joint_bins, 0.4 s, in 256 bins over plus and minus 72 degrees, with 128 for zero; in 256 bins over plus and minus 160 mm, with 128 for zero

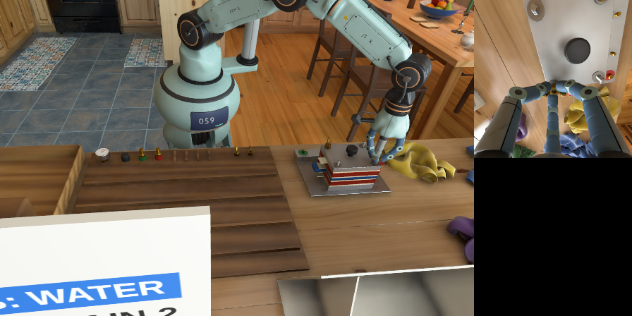R joints -30 49 62 -4 62 -91, 541 327 124, 0 0 -100, -54 84 1, 11, tips 0 -11 147, 12 7 147, -13 8 147. Torso joints 278. Base. Camera 1040 -329 681, -70 32 -63, 38 92 5

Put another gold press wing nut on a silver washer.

128 128 129 128 126 172 0 128 128 128 127 128 127 128 128 128 128 128 128 128
